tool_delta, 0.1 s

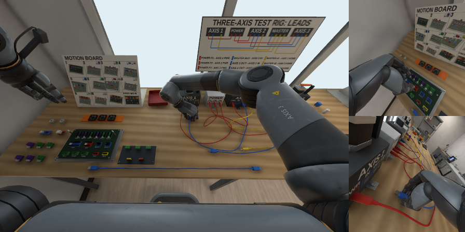R 91 541 419, 6 100 2, 98 -5 -20, 12, tips 17 31 124, 25 59 125, 6 59 125, -13 41 67. L -398 275 299, 25 97 -2, 88 -23 -42, 20, tips 16 -28 124, 25 -65 124, 6 -65 124, -13 -41 66. Base. Camera 558, 0 78 62, 100 0 0

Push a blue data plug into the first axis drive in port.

R500501501500500500488t503528490i499488495m500487494r500500497 L500500500t500500500i500499500m500499500r500500500 B500500500
